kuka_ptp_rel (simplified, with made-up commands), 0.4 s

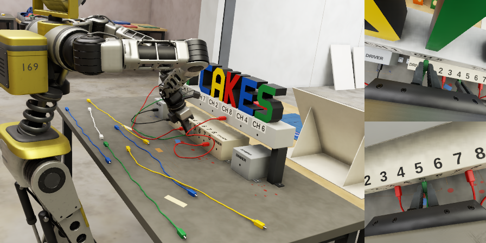R joints 94 21 -124 95 -124 58 -78, 522 -109 46, 48 -9 -87, -18 -98 0, 12. L joints 94 20 -105 82 -110 60 -120, 593 56 153, 49 -9 -87, -17 -99 0, 12. Torso joints 444. Base. Camera -433 -1202 557, 61 73 -31, 78 -62 8

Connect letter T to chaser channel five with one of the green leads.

R: PTP_REL {A1 0.45, A2 -1.14, A3 -1.11, A4 -3.03, A5 2.08, A6 -2.15, A7 -1.79}
R: GRIP(0.0)
L: PTP_REL {A1 0.14, A2 -1.90, A3 -0.93, A4 -4.06, A5 2.13, A6 -1.35, A7 -2.32}
L: GRIP(0.0)
SET_base({forward -0.4, left 0.1, turn_left 0.01})
